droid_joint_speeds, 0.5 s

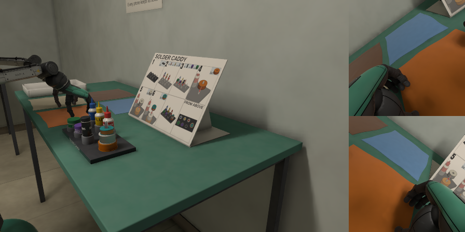R joints -7 12 -17 104 -4 -55 31, 427 -142 33, 5 11 -99, 99 -9 4, 50, tips 15 15 124, 21 79 125, 4 80 126, -12 80 122, -28 82 109. L joints 16 25 -48 94 8 -53 44, 450 52 33, 1 -11 -99, -98 17 -3, 50, tips 15 -14 124, 21 -79 126, 4 -80 125, -12 -80 122, -28 -82 109. Torso joints 418. Base. Camera 11 -1115 334, 67 68 -30, 71 -70 0

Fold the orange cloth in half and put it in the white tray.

[-0.01, -0.03, -0.01, -0.12, -0.06, 0.12, 0.02, 0.48, 0.000, 0.000, 0.000, 0.000, 0.000, 0.000, 0.000, 0.000, 0.000, 0.000, 0.000, 0.000, 0.000, 0.000, 0.000, 0.00, -0.02, -0.05, -0.12, -0.05, 0.09, 0.06, 0.48, 0.000, 0.000, 0.000, 0.000, 0.000, 0.000, 0.000, 0.000, 0.000, 0.000, 0.000, 0.000, 0.000, 0.000, 0.000, 0.000, 0.000, 0.000, 0.000]
